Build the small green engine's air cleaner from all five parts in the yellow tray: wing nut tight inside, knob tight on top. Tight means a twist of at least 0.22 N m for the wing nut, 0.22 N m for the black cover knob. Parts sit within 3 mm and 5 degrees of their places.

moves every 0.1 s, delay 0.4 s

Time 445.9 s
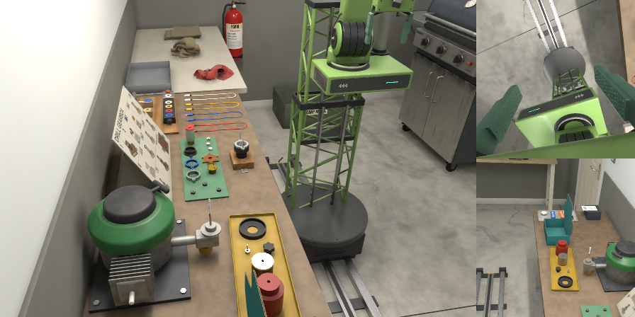C533 R616592561500600500400500495104e613439634

hold
B501500496
B503500485
B507500471
B510500457
B513501445
B515501435
B516502429
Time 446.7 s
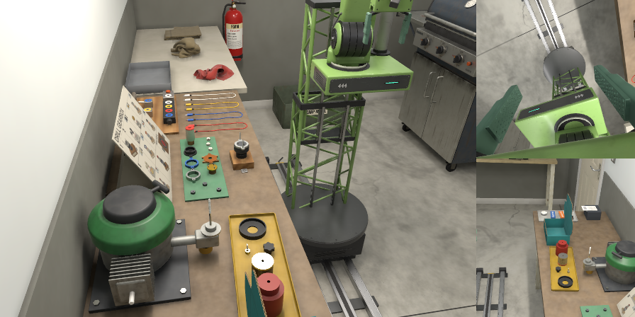C533 R613592560500600500400500498104e613439633

B517503427
B517504428
B515505432
B513504438
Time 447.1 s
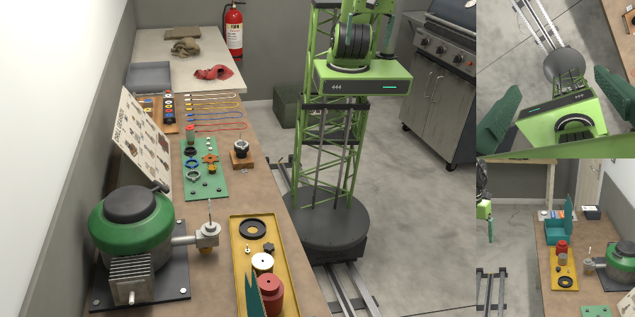C533 R597592555500600500401500516104e610439628

B511504448
B508504460
B505503475
B502501489
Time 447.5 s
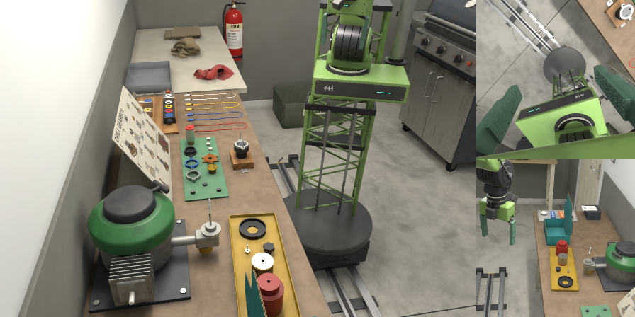C533 R578592553500600501407500536104e606439622

hold
hold
hold
hold
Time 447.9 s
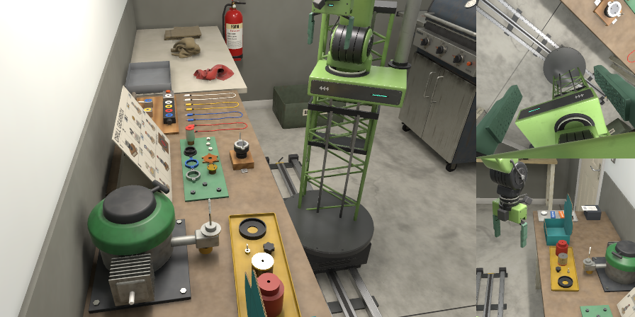C533 R569592554500600500411500546104e603439619

hold
R496504494
R490510486499501500500
R483517476500503500500
R478522469500504500500
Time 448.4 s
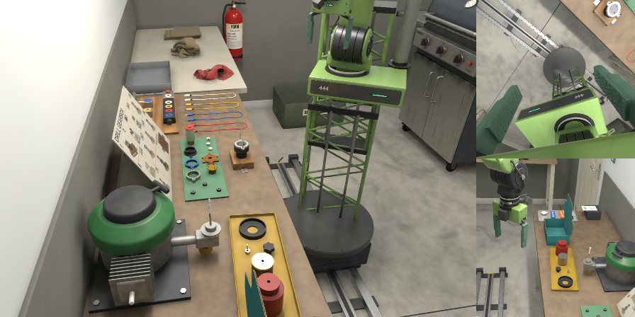C533 R569592554500600501411500546104e603439619

R474526464500503500500
R473527462500503500500
R473527462499504500500
R473527462499504501500
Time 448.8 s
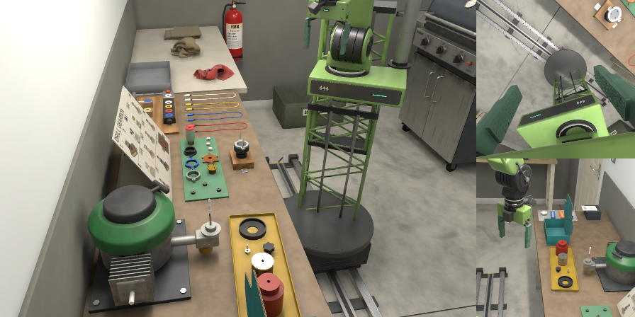C533 R565596549500600500412500548104e598440610

R472527462500504501500
R473527462500504500497
R473528462499504500500
R473527462499504501496
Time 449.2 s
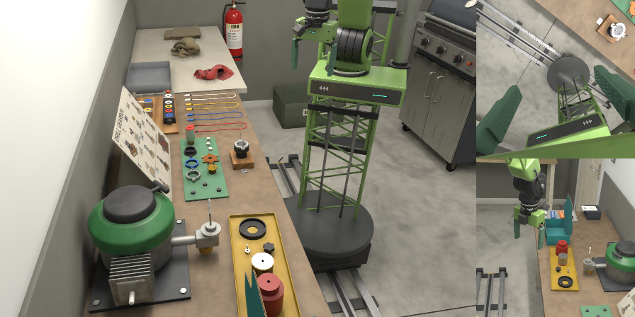C533 R554607532501600500415500552104e584446586

R473527462500503501500
R473527462500503500500
R472528462499504500500
R473528462499504501500
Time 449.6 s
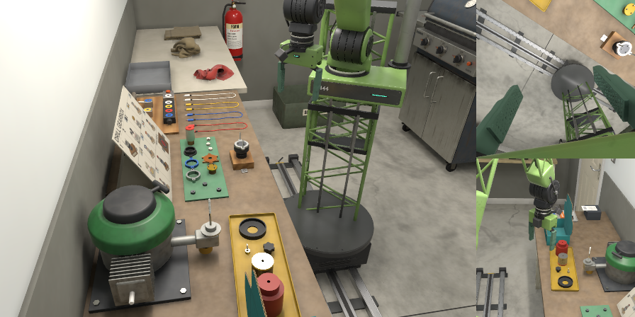C533 R542619516501600500418500557101e571455565

R474529463499504501500
R475532465499503500500
R477536468500503500500
R480540471500503500500
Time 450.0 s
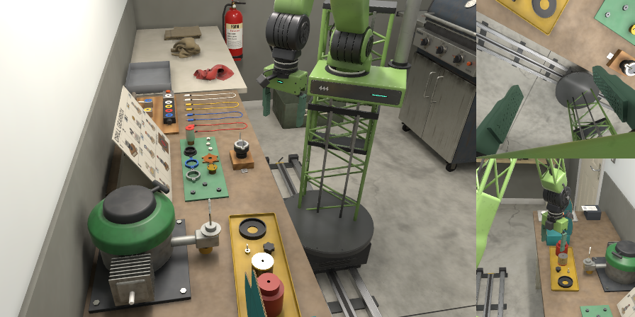C533 R530631499501600500421500562100e559467547

R483544475499503501500
R485547479499502501500
R489550484
R492552488500501500497
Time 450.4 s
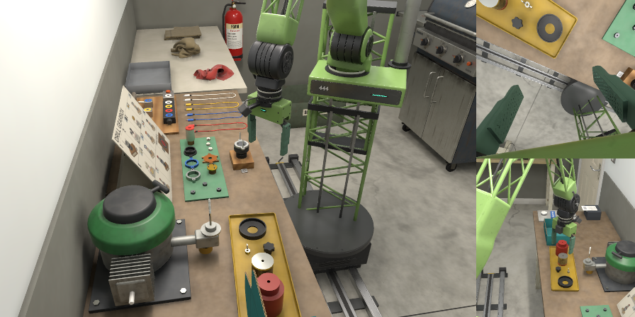C533 R519645484501600501425500566100e549481532

R495553493
R497553497
R499551499
R500547500
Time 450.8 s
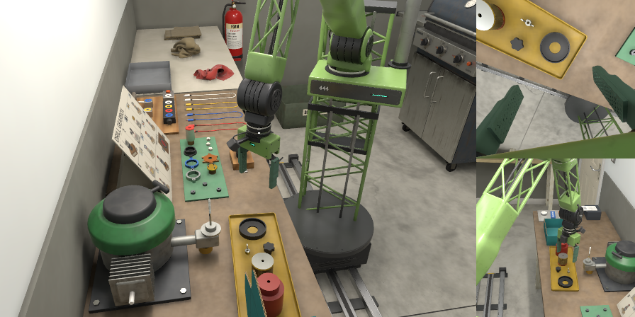C533 R513666475500600500427500568100e539498517

R500536500
R500524500
R500511501
R500503500
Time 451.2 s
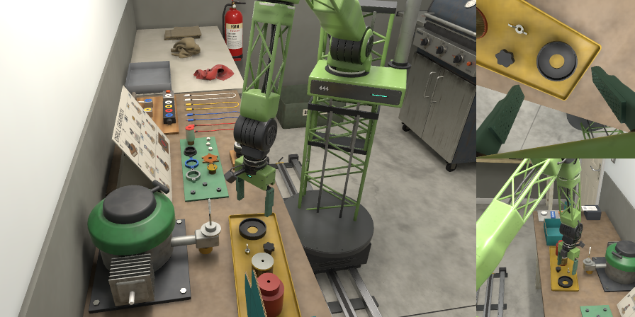C533 R511688473500600501427500569097e532516506

R500500500
hold
R500501500
R499507501
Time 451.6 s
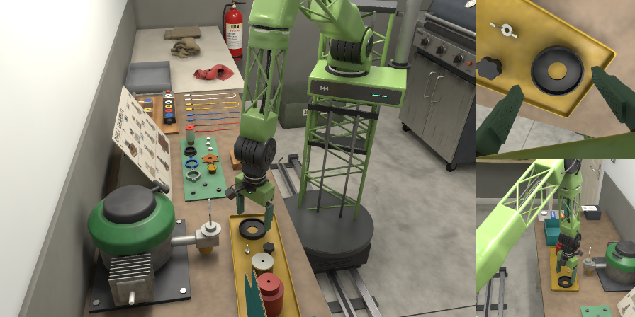C533 R511700473500600500427500568097e529526501

R498515501
R498519501
R499517500
R500510500
hold
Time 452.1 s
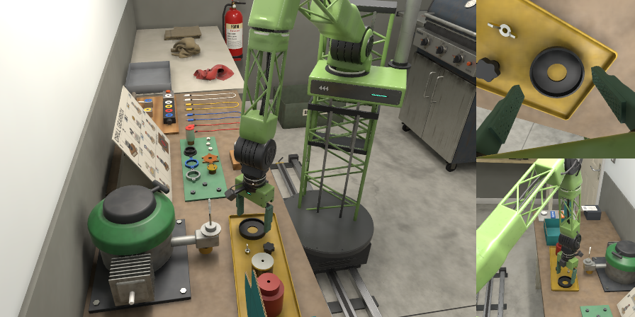C533 R511701473500600500427500568097e528527500

hold
hold
R500500500500500500479
hold
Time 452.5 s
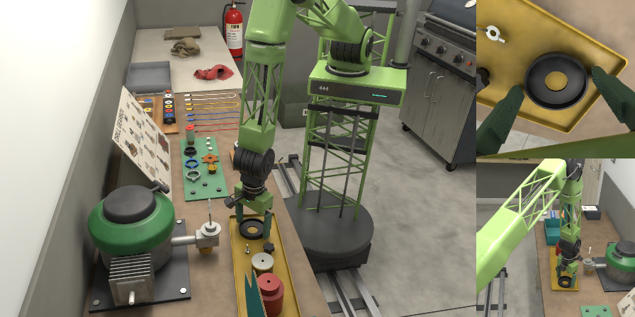C533 R511708473500600500427500568097e526533498

hold
hold
hold
hold
R500498500
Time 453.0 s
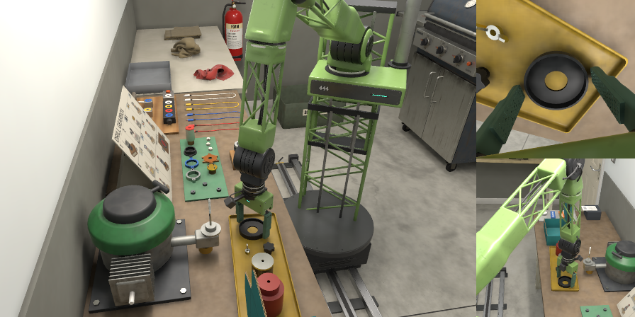C533 R511708473500600500427500568090e526533498

R499491500500500500490
R499481500
R498467499
R496455497
R493448495
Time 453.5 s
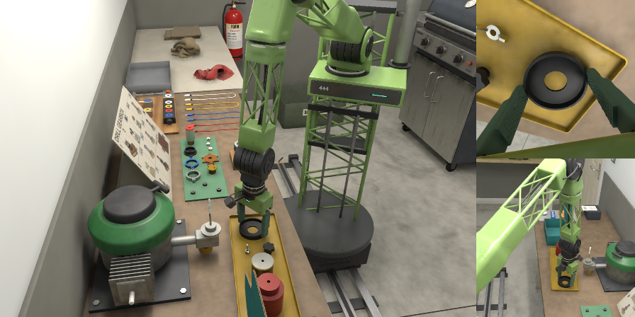C533 R511708473500600500427500568083e526532498

R489447492
R485449488
R481451486
R476454482
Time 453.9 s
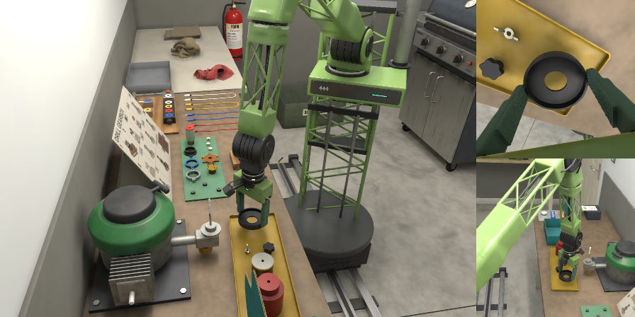C533 R510694472500600500427500568083e529521503

R473457479
R470460477
R468464476
R469473478
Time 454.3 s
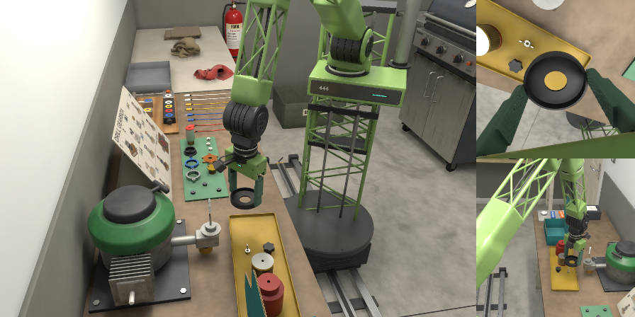C533 R503672468500600500427500568083e533507513

R474484481
R481500485
R486516489
R492535494
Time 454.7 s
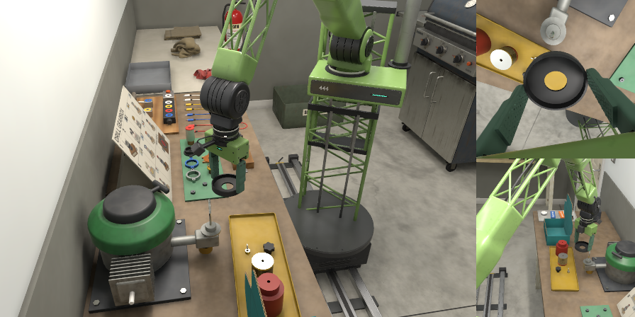C533 R491654458500600500427500568083e532502518

R496547498
R499551500
R500549500
R500538500
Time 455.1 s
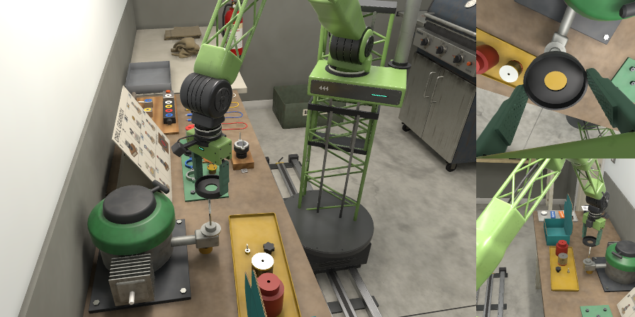C533 R482653451500600500427500568083e528507516

R500525500
R501512500
hold
R500499500
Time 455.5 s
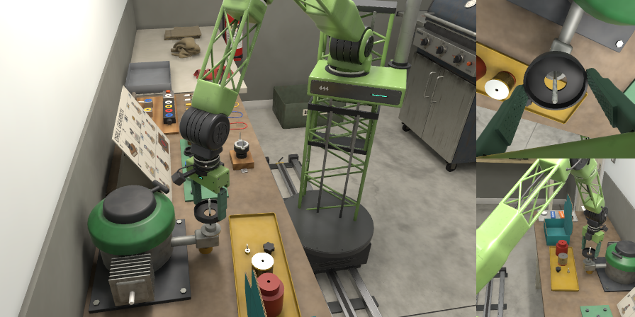C533 R481674451500600500427500568083e523520509

hold
hold
hold
R500500500
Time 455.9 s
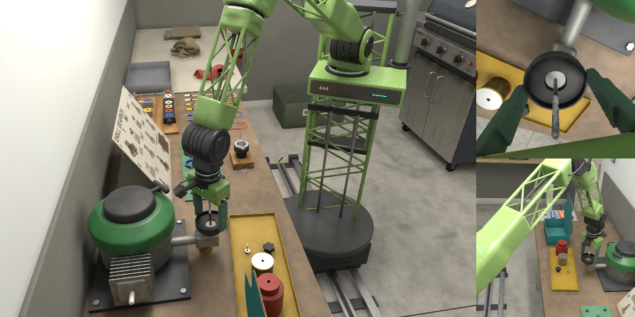C533 R481681451500600500427500568083e521525506

R499501500
R499503499
R500505499
R500505500
R500505500
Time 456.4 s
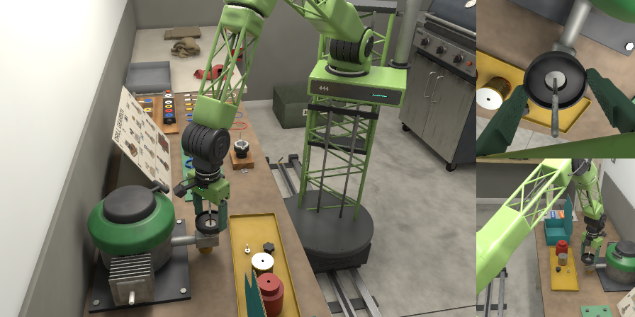C533 R481681451500600500427500568083e521525507

R500505500
R500506500
R500506500
R500505500
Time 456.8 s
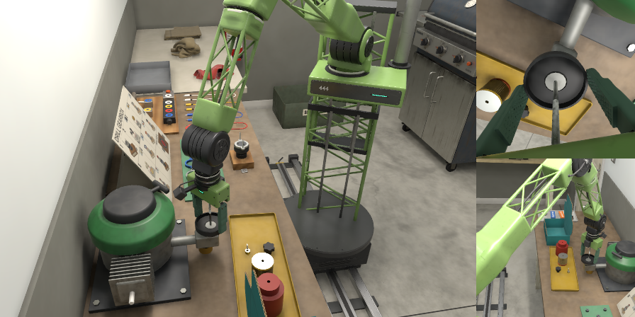C533 R481683451500600500427500568083e520526506

R500504500
R500500500
hold
hold
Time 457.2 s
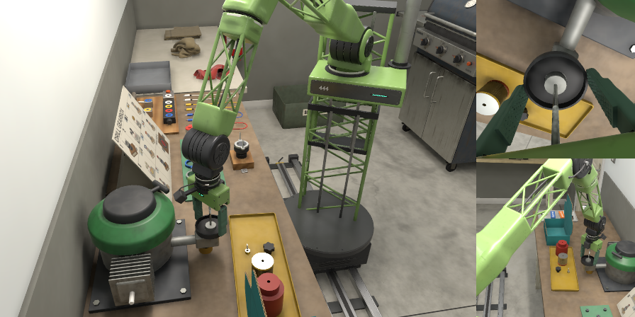C533 R481685451500600500427500568083e520528505

hold
hold
hold
R500500500500500500512
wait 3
R500497500
R500488500
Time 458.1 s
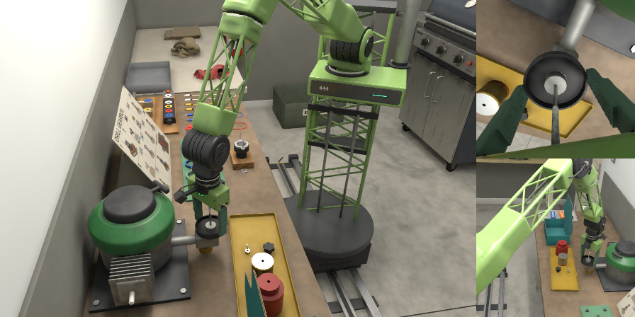C533 R481685451500600500427500568084e520528505

R501476500
R502461500
R505452497500500500497
R510450494
